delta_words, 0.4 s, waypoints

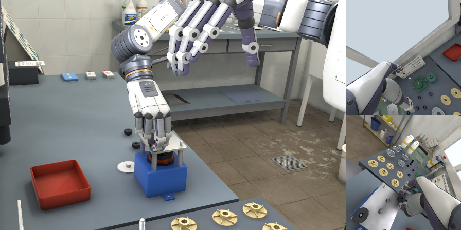R -18 366 727, 0 100 0, 48 0 -88, 17, tips 15 32 124, 24 65 126, 6 64 125, -10 40 64, -22 39 58. L 64 114 476, 0 100 0, 92 0 40, 96, tips 15 12 123, 21 -106 124, 4 -106 125, -13 -107 122, -28 -104 102. Base. Camera 505, 2 38 92, 100 -6 0

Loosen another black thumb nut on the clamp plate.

R right 0 ccw 52 close 15t502512496i498489497m500492497r500500496l501501496 L down 1 B500500500
